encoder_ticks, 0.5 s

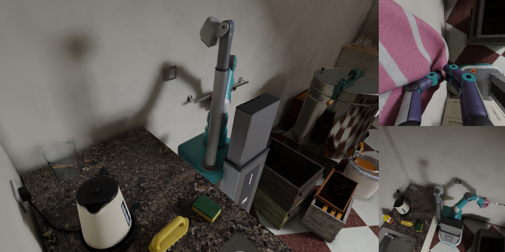R joints 57 20 119 -6 23 119, 284 -349 5, 20 -31 -93, -98 0 -21, 0, tips 0 -4 117, 10 3 121, -10 3 122. Torso joints 519. Camera -572 801 744, 61 -57 -56, -66 -75 4
2701,2271,3397,1985,2313,3396,0,0,-4,117,10,3,121,-10,3,122,519

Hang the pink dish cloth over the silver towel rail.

2702,2277,3390,1980,2322,3395,58,0,-42,122,10,40,124,-10,42,124,519
